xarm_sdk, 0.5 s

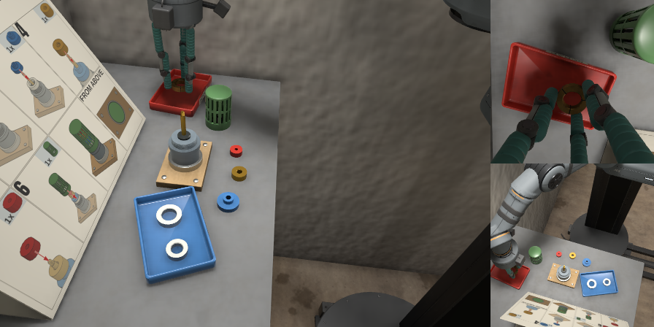R 611 -320 53, 0 0 -100, -80 61 0, 38. Base. Camera 438 353 485, 2 -71 -70, -99 -9 7
arm.set_servo_cartesian([611.3, -320.1, 52.6, -179.9, 0.1, -127.3])
arm.set_gripper_position(253)
base.move(0.0, 0.0, 0.0)

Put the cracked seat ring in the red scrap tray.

arm.set_servo_cartesian([618.7, -318.7, 20.4, -180.0, 0.1, -127.2])
arm.set_gripper_position(187)
base.move(0.0, 0.1, 0.0)
